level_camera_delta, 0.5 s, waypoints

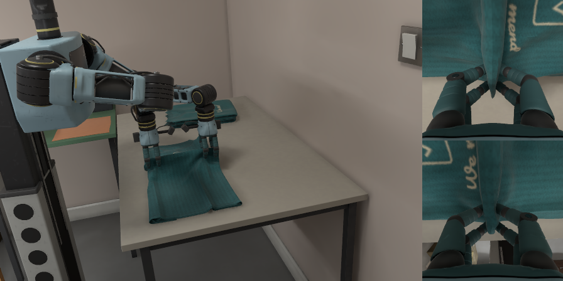R -256 581 1247, 0 100 0, 20 0 -98, 3, tips 19 -11 129, 19 8 129, -19 8 129, -19 -10 129. L -55 580 1290, 0 100 0, -20 0 98, 3, tips 19 10 129, 19 -9 128, -19 -10 129, -19 10 129. Base. Camera 643, -3 38 92, 100 9 0

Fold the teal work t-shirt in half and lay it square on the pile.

R501441500500500500497t500526484i500464471m500463471r500538471 L502440501500500500497t500475484i500536472m500537472r500463471
